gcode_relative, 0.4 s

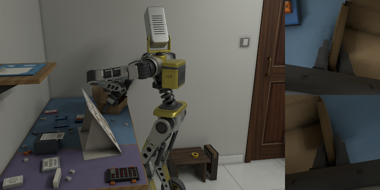R 464 -108 31, 58 9 -81, 22 -98 5, 12. L 408 117 29, 55 21 -81, 28 -96 -6, 14. Base. Camera -651 1593 685, 43 -85 -29, -89 -45 -1

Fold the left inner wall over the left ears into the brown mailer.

T1 G91 G1 X-16.0 Y12.6 Z0.2 A-0.1 B0.0 C-3.2 S7.7
T2 G91 G1 X-5.8 Y18.6 Z-0.1 A0.1 B0.0 C-3.6 S8.9
